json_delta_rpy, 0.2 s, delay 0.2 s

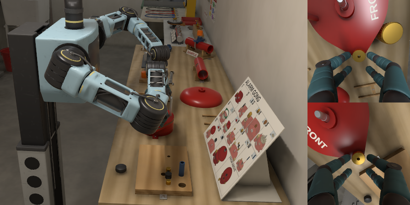R 338 32 79, 0 0 -100, 81 -59 0, 34, tips 19 -25 131, 19 25 131, -19 25 131, -19 -24 131. L 352 248 79, 0 0 -100, -96 27 0, 34, tips 19 25 131, 19 -25 131, -19 -24 131, -19 25 131. Base. Camera 340 -1209 733, 0 91 -41, 100 2 4

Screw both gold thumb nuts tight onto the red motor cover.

{"right": {"position": {"x": 7.9, "y": 2.5, "z": -0.1}, "rotation": {"roll": 0.2, "pitch": 0.1, "yaw": 25.2}}, "left": {"position": {"x": -6.5, "y": -5.3, "z": 0.3}, "rotation": {"roll": 0.0, "pitch": 0.1, "yaw": 25.6}}}
